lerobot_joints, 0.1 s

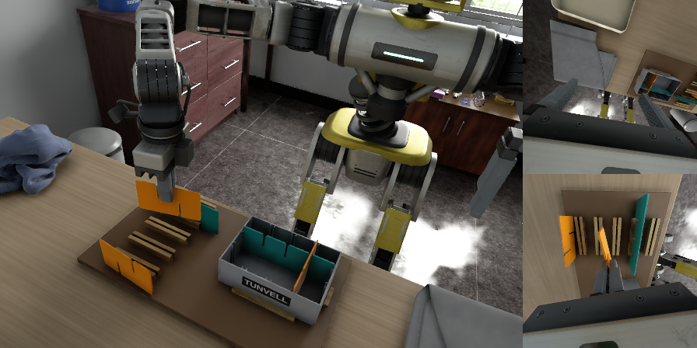R joints 100 58 -104 96 -85 84 -64, 465 -308 884, 0 0 -100, -98 -19 0, 2. L joints 125 27 -112 70 -60 97 -141, 509 176 1080, 0 0 -100, 0 -100 0, 110. Torso joints 339. Base. Camera 858 -4 1311, -75 -26 -61, -39 92 9
{"right_j1.pos": 100.1, "right_j2.pos": 57.9, "right_j3.pos": -103.6, "right_j4.pos": 95.6, "right_j5.pos": -85.2, "right_j6.pos": 84.5, "right_j7.pos": -64.1, "right_grip.pos": 2, "left_j1.pos": 125.3, "left_j2.pos": 27.2, "left_j3.pos": -111.8, "left_j4.pos": 70.3, "left_j5.pos": -59.5, "left_j6.pos": 96.8, "left_j7.pos": -141.0, "left_grip.pos": 100, "t1.pos": 338.7, "forward.pos": 0.0, "left.pos": 0.0, "turn_left.pos": 0.0}

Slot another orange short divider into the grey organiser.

{"right_j1.pos": 101.1, "right_j2.pos": 54.3, "right_j3.pos": -101.5, "right_j4.pos": 98.3, "right_j5.pos": -84.1, "right_j6.pos": 86.5, "right_j7.pos": -71.8, "right_grip.pos": 0, "left_j1.pos": 125.3, "left_j2.pos": 27.2, "left_j3.pos": -111.8, "left_j4.pos": 70.3, "left_j5.pos": -59.5, "left_j6.pos": 96.8, "left_j7.pos": -141.0, "left_grip.pos": 100, "t1.pos": 338.8, "forward.pos": 0.0, "left.pos": 0.0, "turn_left.pos": 0.0}
